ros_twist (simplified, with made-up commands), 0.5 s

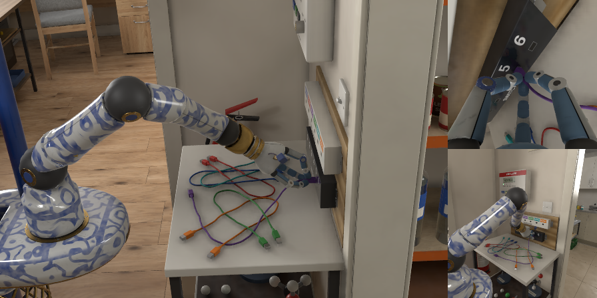R 700 99 951, 80 1 -60, -60 -2 -80, 5, tips 0 -8 145, 9 8 147, -9 7 147. Base. Camera 553 -1217 1763, -4 88 -48, 100 1 -6

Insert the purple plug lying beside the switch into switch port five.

twist: {linear: {x: -0.009, y: 0.001, z: 0.000}, angular: {x: 0.00, y: 0.00, z: 0.00}}
gripper: {position: 0.005}
thumb: {thumb_x: 0.000, thumb_y: 0.010, thumb_z: -0.007}
index: {index_x: -0.013, index_y: -0.007, index_z: -0.012}
middle: {middle_x: 0.014, middle_y: -0.007, middle_z: -0.012}
cmd_vel: {linear: {x: 0.000, y: 0.000}, angular: {z: 0.000}}
